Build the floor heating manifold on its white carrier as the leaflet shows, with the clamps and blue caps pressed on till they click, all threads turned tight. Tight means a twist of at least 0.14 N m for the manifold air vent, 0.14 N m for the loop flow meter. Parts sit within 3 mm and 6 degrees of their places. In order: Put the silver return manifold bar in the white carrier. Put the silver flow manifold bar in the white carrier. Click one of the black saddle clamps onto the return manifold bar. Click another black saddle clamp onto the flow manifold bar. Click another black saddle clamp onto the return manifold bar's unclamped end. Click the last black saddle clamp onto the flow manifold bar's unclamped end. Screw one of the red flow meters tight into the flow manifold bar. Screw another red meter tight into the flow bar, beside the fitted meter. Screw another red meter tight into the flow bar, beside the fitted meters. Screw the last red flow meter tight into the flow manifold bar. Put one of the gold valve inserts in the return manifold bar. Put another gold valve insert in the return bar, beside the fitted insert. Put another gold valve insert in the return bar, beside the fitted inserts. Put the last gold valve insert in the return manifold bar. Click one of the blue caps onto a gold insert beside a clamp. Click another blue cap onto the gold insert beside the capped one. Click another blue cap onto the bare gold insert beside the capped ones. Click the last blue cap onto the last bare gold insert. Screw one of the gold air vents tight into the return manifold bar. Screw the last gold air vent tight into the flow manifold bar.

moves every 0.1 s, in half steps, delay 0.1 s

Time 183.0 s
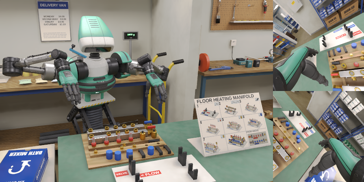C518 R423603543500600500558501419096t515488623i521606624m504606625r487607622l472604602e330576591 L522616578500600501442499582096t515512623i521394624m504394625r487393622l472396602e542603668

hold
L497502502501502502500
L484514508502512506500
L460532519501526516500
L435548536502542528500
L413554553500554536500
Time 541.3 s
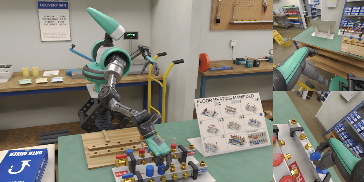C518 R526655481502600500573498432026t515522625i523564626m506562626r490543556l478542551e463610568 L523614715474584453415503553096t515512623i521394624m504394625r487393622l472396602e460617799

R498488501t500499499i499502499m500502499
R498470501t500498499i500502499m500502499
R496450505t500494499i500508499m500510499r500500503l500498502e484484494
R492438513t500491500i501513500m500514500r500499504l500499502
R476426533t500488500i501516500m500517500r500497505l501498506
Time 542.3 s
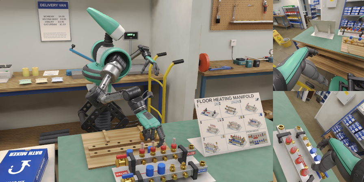C518 R515632497502600499573498432061t515509624i524584625m506584625r490541564l478540557e445612573 L523614715473584453415503553096t515512623i521394624m504394625r487393622l472396602e460617799

R426514605l500500501e417536577
R428536601502500503500r500500501
R437564590
R451584574l501499501
R467592548
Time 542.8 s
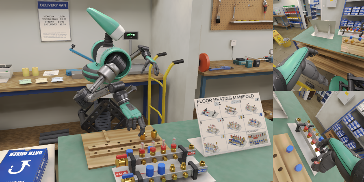C518 R495639524500600498573498431061t515509624i524584625m506584625r490541566l478540559e422625600 L523614715474584453415503553096t515512623i521394624m504394625r487393622l472396602e461617799

R480586528
R492566513
R496546505
R498524501
R500508500
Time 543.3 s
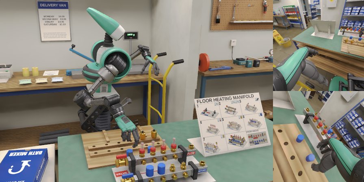C518 R491656530500600499573499432061t515509624i524584625m506584625r490541566l479539559e421630609 L523614715474584453415503553096t515512623i521394624m504394625r487393622l472396602e461618799

hold
R501500502
hold
R500500500
R500502500t500504500i500497500m500497500
R500514500t500506500i500495500m500495500
R501528502i500495500m500495500
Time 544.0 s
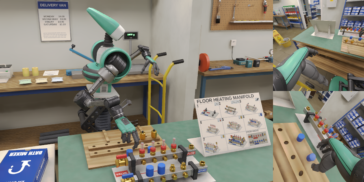C518 R491657530500600499573499432057t515511624i524583625m506583625r490541566l479539559e421630609 L523614715474584453415503553096t515512623i521394624m504394625r487393622l472396602e460617799

R500536500t500505500i500495500m500495500
R500538500t500504500i500495500m500495500
R500534500i500495500m500495500
R500526500t500504500i500495500m500495500
R500516500i500495500m500495500
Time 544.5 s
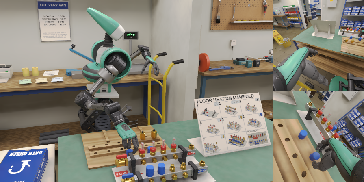C518 R491666530500600499573499432043t515517624i524575625m506575625r490541566l479539559e422632612 L523614715474584453415503553096t515512623i521394624m504394625r487393622l472396602e460618799

Rt500504500i500495500m500495500
Ri500495500m500495500
Rt499503500i500495500m500495500
Rt499503500i500495500m500495500
Rt500504500i500495500m500495500
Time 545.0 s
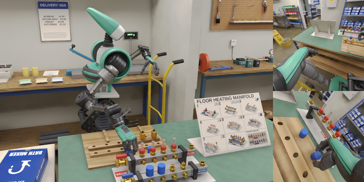C518 R491667530500600499573499432030t515522624i524567625m506567626r490541566l479539559e423633612 L523614715474584453415503553096t515512623i521394624m504394625r487393622l472396602e461618799

Rt500504500i500495500m500495500
Rt500501500i500499500m500499499
Rt501506499i499498499m500497498r500500499l500500499
Rt501512497i499496498m500495497r500500497l500500498
R500496500t501515497i499494498m500493498l501500497
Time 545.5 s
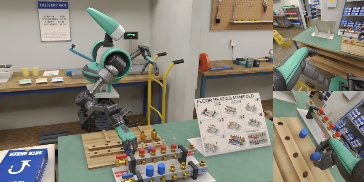C518 R491667530500600499573499432026t515523624i524564625m506564625r490541566l479539559e423633612 L523614715474584453415503553096t515512623i521394624m504394625r487393622l472396602e461618799

R500480500t501514497r500500497
R500460500t501514497i499493498m500493498r500500497l501501497
R502438499
R506420494r500500497l500500498
R518402483r500500497l500500498
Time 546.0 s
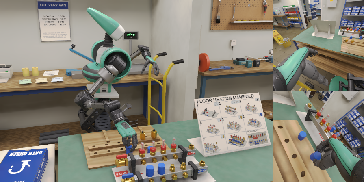C518 R491658530500600499573499432025t515524624i524564625m506564625r490540561l479540555e421629608 L523614715474584453415503553096t515512623i521394624m504394625r487393622l472396602e461618799

R531392470
R548394456r500501497l500501498
R559404444
R569418435
R578432426r499501499l500501499
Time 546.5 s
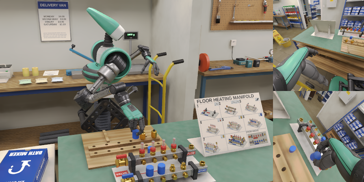C518 R502632520500600499573500432025t515524624i524564625m506564625r491541557l479540552e430619585 L523614715474584453415503553096t515512623i521394624m504394625r487393622l472396602e460618799

R587448421
R589466417498500501500e602466432
R592492415t500514497r500501499e606470446
R591516416
R581546422497500499500
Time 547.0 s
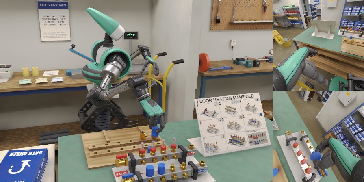C518 R525623499499600501573501432025t515524624i524564625m506564625r490542556l478541551e456608568 L523614715474584453415503553096t515512623i521394624m504394625r487393622l472396602e460617799

R565570435
R542582455
R523580473
R508564487
R502546496
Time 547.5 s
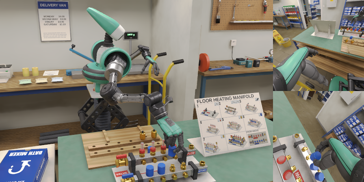C518 R538640486499600500573501432025t515524624i524564625m506564625r490543556l478541551e468606566 L523614715474584453415503553096t515512623i521394624m504394625r487393622l472396602e460617799

R499528498
R500512500
hold
hold
hold
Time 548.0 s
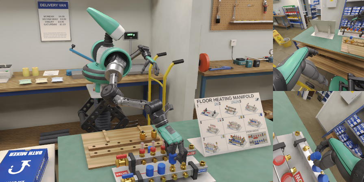C518 R538645486500600499573500432025t515524624i524564625m506564625r490543556l478541551e467607567 L523614715474584453415503553096t515512623i521394624m504394625r487393622l472396602e460617799

R502514499498500501500t502523493i498489497m499488495r500500501
R502528499497500502500t504533487i497484494m499483492
R502532499t504534487
R502526499t504534487i498482494m500482492r500501499
R500522500
